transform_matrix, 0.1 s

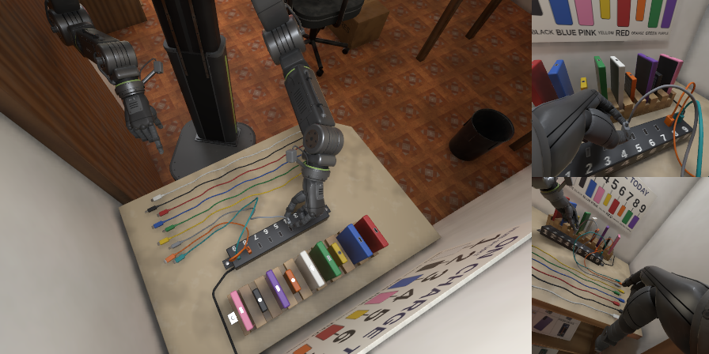R 407 81 142, 18 24 -96, 88 39 26, 60, tips 13 -11 103, 13 88 104, 5 36 63, -9 33 56, -18 33 50. L 554 438 98, 38 -54 -75, -80 -60 2, 4, tips 12 -29 104, 13 -52 105, 5 -38 53, -8 -36 47, -18 -35 43. Base. Camera 763 405 759, -42 -6 -90, -16 99 1
right matrix: -0.431 0.884 0.178 0.407 0.891 0.387 0.237 0.081 0.141 0.261 -0.955 0.142; gripper: 0.060; thumb: 0.013 -0.011 0.103; index: 0.013 0.088 0.104; middle: 0.005 0.036 0.063; ring: -0.009 0.033 0.056; little: -0.018 0.033 0.050
left matrix: 0.459 -0.801 0.384 0.554 -0.596 -0.598 -0.536 0.438 0.659 0.018 -0.752 0.098; gripper: 0.004; thumb: 0.012 -0.029 0.104; index: 0.013 -0.052 0.105; middle: 0.005 -0.038 0.053; ring: -0.008 -0.036 0.047; little: -0.018 -0.035 0.043
base: 0.000 0.000 0.000

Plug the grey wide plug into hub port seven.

right matrix: -0.432 0.884 0.177 0.407 0.891 0.387 0.238 0.081 0.141 0.261 -0.955 0.142; thumb: 0.013 -0.010 0.103; index: 0.013 0.089 0.104; middle: 0.006 0.037 0.063; ring: -0.009 0.034 0.056
left matrix: 0.425 -0.799 0.426 0.596 -0.551 -0.601 -0.579 0.397 0.719 0.011 -0.695 0.094; gripper: 0.000; thumb: 0.013 -0.040 0.101; index: 0.014 -0.041 0.101; middle: 0.005 -0.038 0.054; ring: -0.009 -0.036 0.048; little: -0.018 -0.034 0.044
